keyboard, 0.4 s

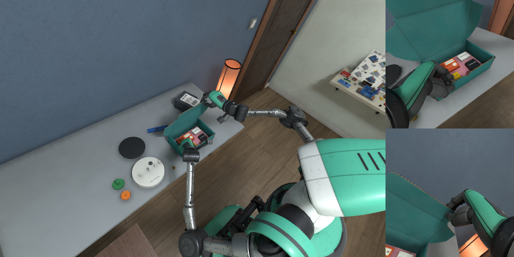R 159 647 696, -39 80 45, -54 -60 59, 0, tips 15 42 123, 24 53 126, 7 53 125, -10 41 58, -21 39 53. L 132 843 533, 39 89 23, 50 0 -86, 0, tips 16 -39 124, 25 -53 126, 6 -50 125, -10 -40 58, -21 -39 53. Base. Camera 904, 12 78 62, 99 -15 0

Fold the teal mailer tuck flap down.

R> d9 f12 s11 i12 j11 thumb -1 -1 1 index -1 -1 -1 ring 0 2 -2 little -1 1 -2 L> ring 0 -1 -1 little 0 -1 -1
